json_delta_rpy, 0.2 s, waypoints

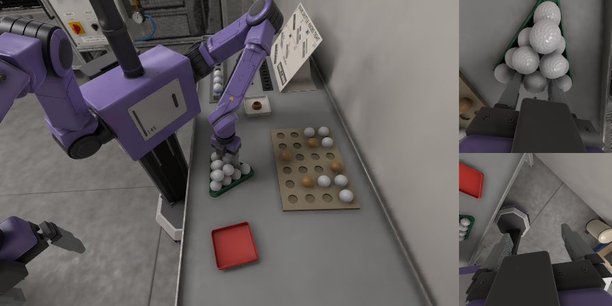R 407 -421 1224, 0 0 -100, 0 -100 0, 94. L 347 81 952, 0 0 -100, -97 -23 0, 52. Base. Camera 704 -244 1623, -44 41 -80, 74 67 -7

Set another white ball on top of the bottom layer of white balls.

{"right": {"position": {"x": 0.0, "y": 0.0, "z": 0.1}}, "left": {"position": {"x": 0.1, "y": 0.1, "z": 8.4}, "rotation": {"roll": -0.2, "pitch": 0.0, "yaw": 0.3}}, "base": {"forward": 0.5, "left": 0.0, "turn_left": 0.0}}
